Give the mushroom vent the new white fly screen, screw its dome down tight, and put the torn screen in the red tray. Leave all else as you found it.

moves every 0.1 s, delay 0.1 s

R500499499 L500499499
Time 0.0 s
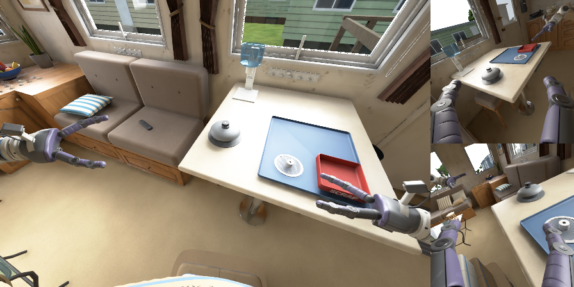C546 R568589297420519557560537571126t500426646i500574647e616593207 L421571323594513531527528408126t500575646i500426647e362568244 E508546

R500496499e502495499 L500495499
R500488499e505484496 L500488499e504499505
R500480499e507475495 L501480499e507496508
R501477499e506471496 L501476499e506491509
R501479499e504472496 L501479498e505486506
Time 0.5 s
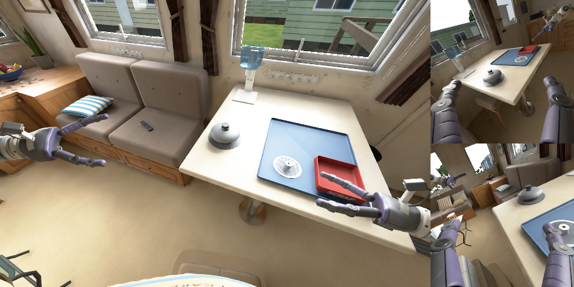C546 R568588298420519557560537571126t500426646i500574647e618592206 L421570324594513532527528408126t500575646i500426647e363572246 E508546

R501485499e504478496 L500485499e504490506
Re503489497 Le503497505
R500499499
hold
hold
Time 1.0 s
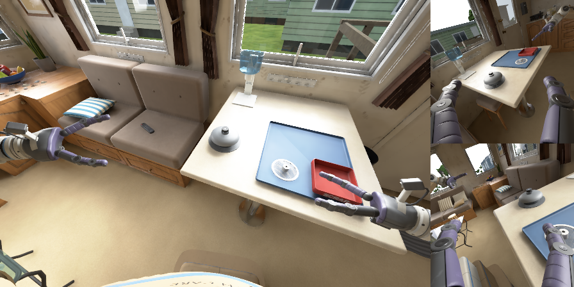C546 R569589298420519557560537571126t500426646i500574647e619589205 L421571324594513532527528408126t500575646i500426647e365574249 E508546

hold
B502504499
B507511496
B514521492
B520531488
B525539485
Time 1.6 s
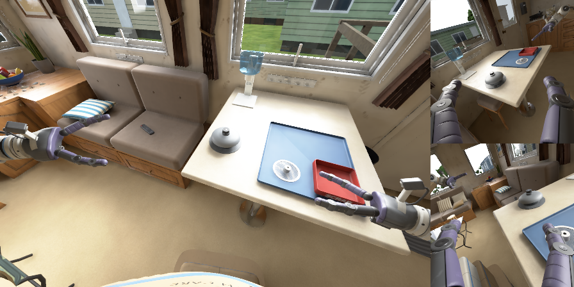C546 R568589299420519557560537571126t500426646i500574647e619589206 L420570325594513532527528408126t500575646i500426647e364574250 E508546

B530546483
L500499499 B535551481
B537556479
B539558478
B539559478
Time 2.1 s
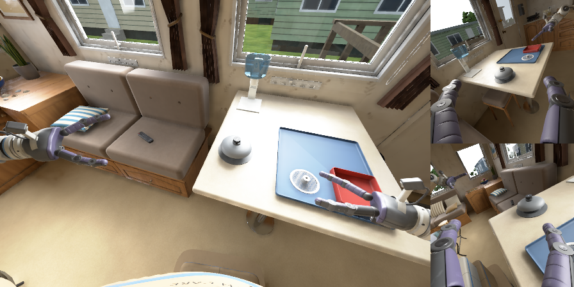C546 R569589299420519557560537571126t500426646i500574647e616589207 L421571325594513532527528408126t500575646i500426647e363574253 E508546

B537556479
B536554480
B532547482
B528542484
B521534487
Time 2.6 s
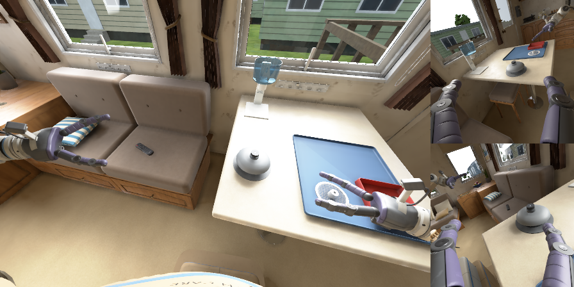C546 R569589298420519557560537571126t500426646i500574647e620589205 L421571324594513531527528408126t500575646i500426647e366574249 E508546

B516526491
B510516494
hold
hold
hold
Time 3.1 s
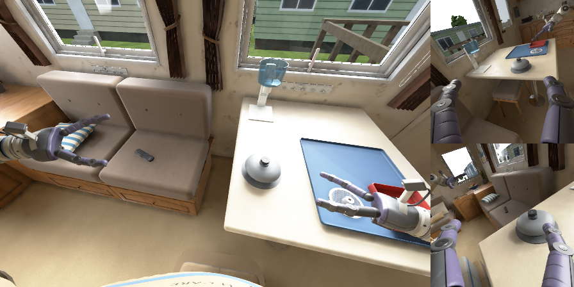C546 R569589298420519557560537571126t500426646i500574647e620588204 L421571324594513531527528408126t500575646i500426647e366574249 E508546

hold
hold
hold
hold
hold
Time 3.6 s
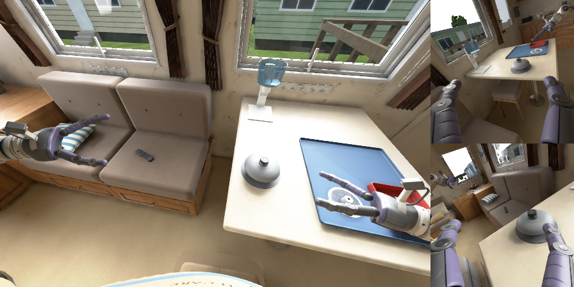C546 R569589298420519557560537571126t500426646i500574647e619589205 L421571324594513532527528408126t500575646i500426647e365574249 E508546

E488502
E462507
E429512
E404516
E398517
E415515
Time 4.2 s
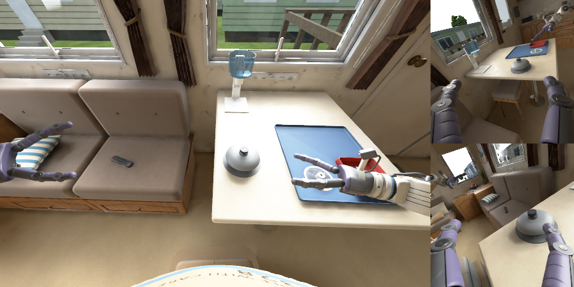C548 R556588309412519543547537580126t500426646i500574647e622588226 L406570310587513547542528414126t500575646i500426647e364574227 E498548

hold
hold
hold
hold
hold
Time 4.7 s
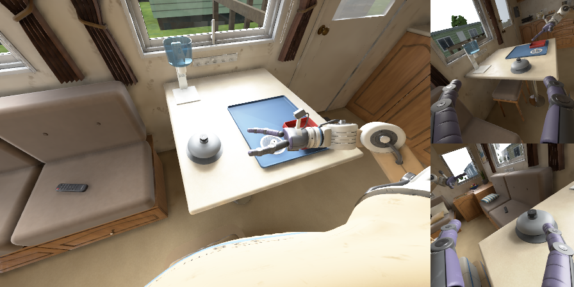C551 R526587325402519510517537592126t500426646i500574647e616587270 L385569275566513574569528433126t500575646i500426647e374573182 E478551

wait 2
Lt500501500i500499500
Lt500506497i500494497
Lt500515490i500484491
Lt500522484i500477485
Lt500520484i500478485
Lt500513489i500485489
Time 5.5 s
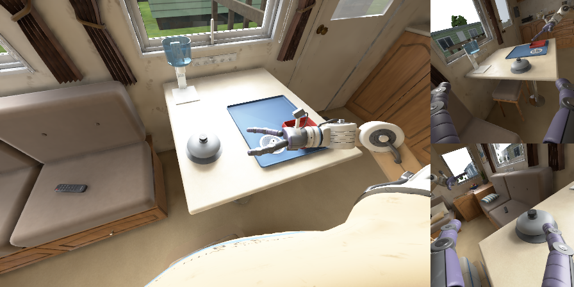C551 R526587325402519510516537592126t500426646i500574647e616587270 L385569275566513574569528433126t500589637i500413639e374573182 E478551

hold
hold
hold
R498498501500498503500t500508500i500492500 L503500501t500492507i500509505
R494497503499496506500t500512500i500488500 L507503504t500488510i500513508e500500499
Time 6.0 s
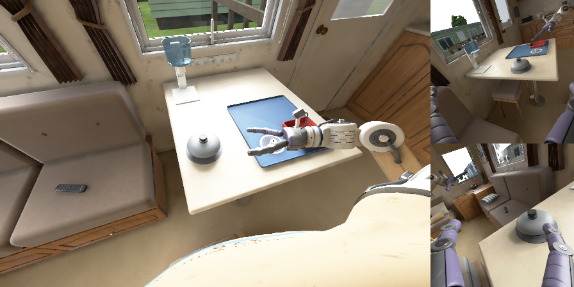C551 R526587326402519510516537592126t500426646i500573647e616587270 L385569275566513574569528433126t500601626i500398629e374573182 E478551

R487496507499493511500t500511500i500489500 L512507509501501501500t500488509i500513508e500500499
R481495511501491516500t500504500i500501500 L518510514501502501500t500487509i500512508e501503503
R473494516509488521500t500509502i500484502 L525514519500503500500t500488508i500513508
R468493518520488524500t500498500i500496500 L531516523500502500500t500490507i500512508
R464494519533491523500t500500499i500498499 L536520526498502501500t500491506i500511507
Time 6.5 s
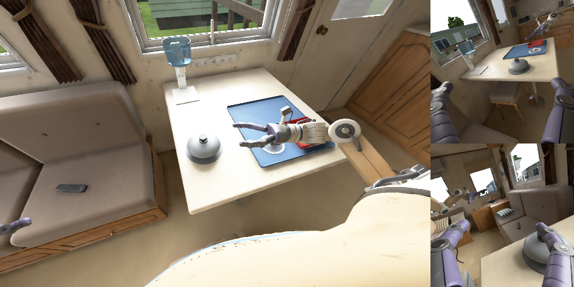C551 R518585330400496496495535594106t500439647i500562648e609591281 L392574281568513572567529432126t500584640i500416640e374574184 E478551

R464495517544496522500t500501499i500498499 L540522528497502501500t500492504i500510504
R466498516550501519500t500523501i500468499 L542524530495501501500t500492502i500512502
R470501514552504516500t500501500i500500499 L543523529494500501500t500493501i500512501
R473504512551504512500t500495499i500509499 L545523529494500502500t500494500i500511500
R476506510548503507500 L545523529494500503500t500493500i500504500
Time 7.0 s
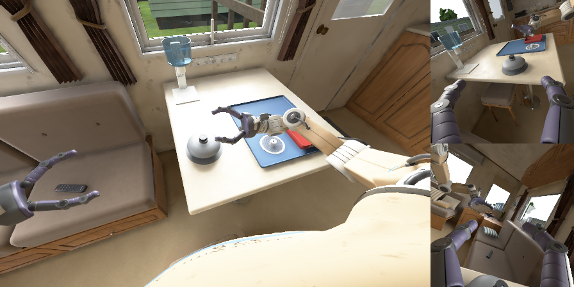C551 R499583339408472472490449585080t500448648i500545648e592587305 L415587297570520569565524428117t500569647i500435647e378584195 E478551

R480507509542499500500 L544523529493499505500t500492500i500504500
R483507509537495493500 L544523528493499505500t500492502i500516502
R485508509532491485500 L545523528492498505500t500500499i500502500
R487509508527490477500 L545523527492497505500t500500499
R489509508526489468500 L545522527491495505500t500499500i500502500
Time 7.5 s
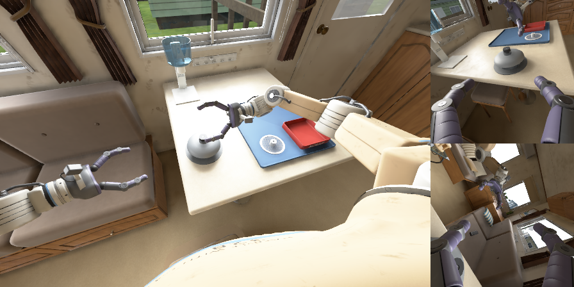C551 R489589343411504454478409534101t500441646i500558647e581566324 L437600312567533567564520426098t500561647i500446648e385593212 E478551

R490510509526489461500 L545522527490493504500t500481502i500529499
R491509509529488457500 L546522527489491504500t500499499i500497499
R492509509533488456500 L546522526488489503500t500504498
R494509506536486458500 L543520523487487502500t500509498
R495510503535484461500 L538517520487487501500
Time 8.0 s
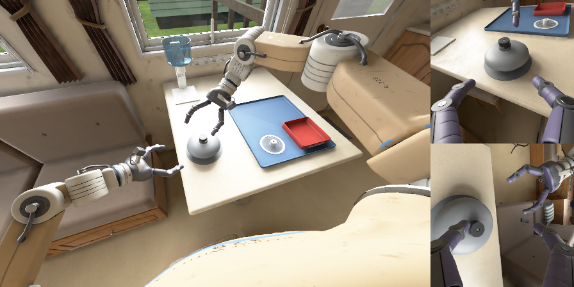C551 R485597349450577461422440482101t500440646i500558647e559534332 L460612326556548568573510432096t500558646i500446647e401599230 E478551

R497507502531485467500 L531513515488488501500e539504524
R497504502526487474500 L524509511490490501500e533502519
R499502501518491482500 L517506506493493501500
R499500500511494489500 L510502503496496501500
R500499499506497495500 L505501501
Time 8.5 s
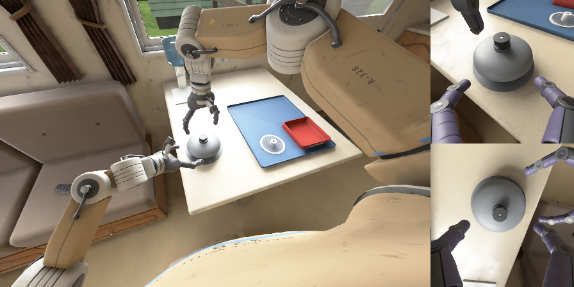C551 R485600352497600497414496449101t500440646i500558647e531519322 L472619333544561566583501445102t500559646i500441647e418601240 E478551

L502499500499499500500
hold
hold
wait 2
R501499497
R502499496 L500498499
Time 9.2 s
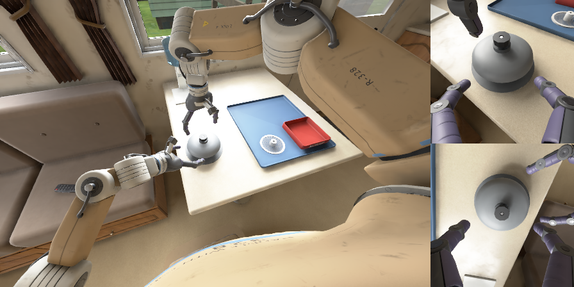C551 R485600352500600500415500447101t500440646i500558647e529518320 L473619333543562566584500446102t500559646i500441647e420601241 E478551

hold
hold
hold
R501505498t500511500i500491500 L503503502
R501512498t500514500i500489500 L506509506
R501517499i500489500 L508514510
